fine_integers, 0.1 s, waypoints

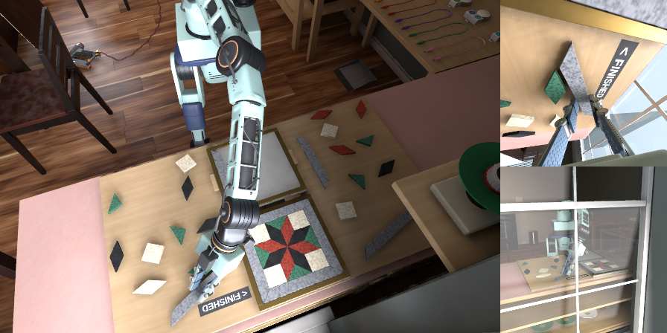R 806 -126 40, 34 -48 -81, 82 57 1, 26. Base. Camera 960 16 870, -51 5 -86, 16 99 -4
80601,-12631,3980,11866,22644,-3783,2639,0,0,0

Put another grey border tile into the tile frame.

80601,-12631,4980,11818,22663,-3755,1809,36,-32,3
